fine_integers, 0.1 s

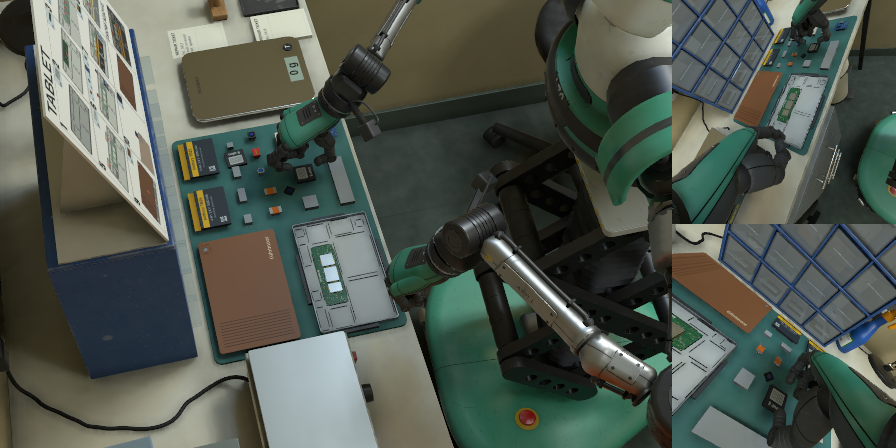R 479 -142 29, 0 0 -100, 100 9 0, 22, tips 17 21 107, 17 72 108, 6 43 74, -10 40 66, -22 39 59. L 341 187 113, -25 13 -96, -84 47 28, 0, tips 32 -78 94, 29 -110 122, 5 -41 64, -10 -38 59, -22 -37 55. Base. Camera 604 914 1370, -10 -57 -82, -99 15 1
47887,-14171,2926,-21187,-23194,-8,2167,1654,2115,10669,1689,7236,10787,610,4330,7438,-993,4035,6591,-2155,3896,5938,34095,18678,11348,15028,-25607,-3618,0,3244,-7835,9438,2907,-11003,12156,542,-4053,6406,-973,-3766,5889,-2202,-3747,5472,0,0,0

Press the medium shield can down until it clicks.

47861,-14157,2890,-21183,-23191,-1,2191,1676,2122,10646,1690,7250,10793,611,4341,7460,-996,4048,6621,-2092,3895,5907,34096,18083,11514,14823,-25825,-3631,0,3238,-7839,9444,2896,-10987,12155,538,-4069,6383,-1023,-3706,5904,-2117,-3711,5478,3,-6,-1
